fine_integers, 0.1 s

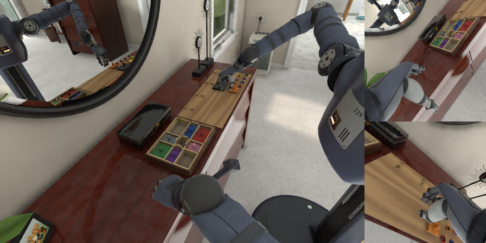R 433 -492 863, 1 0 -100, 95 -31 1, 21, tips 15 29 125, 24 65 125, 6 65 125, -10 40 66, -21 39 60. L 539 226 951, 0 0 -100, -77 64 0, 96, tips 15 12 123, 21 -106 124, 4 -106 125, -13 -107 122, -28 -104 102. Base. Camera 443 475 1461, 19 -73 -65, -98 -18 -9
43314,-49178,86268,25467,18381,130,2090,1491,2868,12454,2421,6458,12529,593,6460,12523,-1018,4023,6626,-2105,3874,5979,53880,22568,95112,-13333,28422,24,9600,1505,1199,12309,2111,-10566,12424,396,-10619,12530,-1255,-10690,12154,-2815,-10437,10222,0,0,0

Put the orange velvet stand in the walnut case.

40503,-53786,86153,25486,18369,146,2162,1503,2852,12457,2420,6463,12528,593,6542,12534,-1025,4015,6632,-2067,3880,5981,53888,22554,95116,-13329,28419,30,9600,1503,1197,12309,2112,-10565,12424,396,-10618,12530,-1257,-10691,12154,-2817,-10436,10223,0,-2,2
